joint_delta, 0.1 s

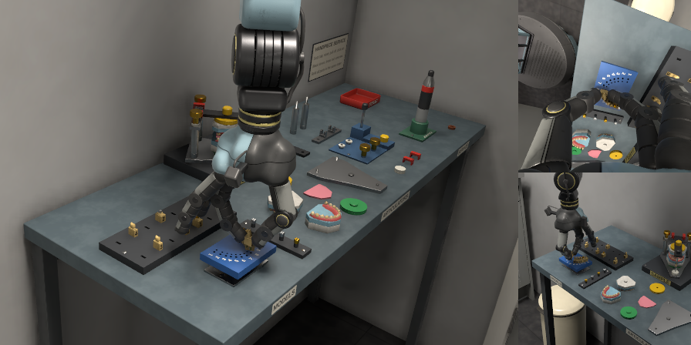R joints -36 72 2 109 70 -2 -63, 470 321 74, 0 -1 -100, 86 50 -1, 9, tips 0 -18 175, 30 98 175, 0 15 177, -30 98 175. Torso joints 859. Camera -159 841 589, 68 -57 -45, -60 -79 9

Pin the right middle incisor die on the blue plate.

R506504504496496497500491t500511496i500496502m500484493r500500500
